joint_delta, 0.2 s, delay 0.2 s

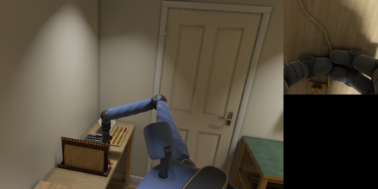R joints -61 142 46 91 -64 22 -168, 842 -367 2, 0 0 -100, 61 -80 0, 0, tips 0 -10 158, 15 8 160, -15 8 160. Torso joints 512. Base. Camera -315 643 1073, 59 -73 -33, -76 -64 7

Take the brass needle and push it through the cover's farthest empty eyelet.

R515507503495488519521500t500507496i500494497m500494497
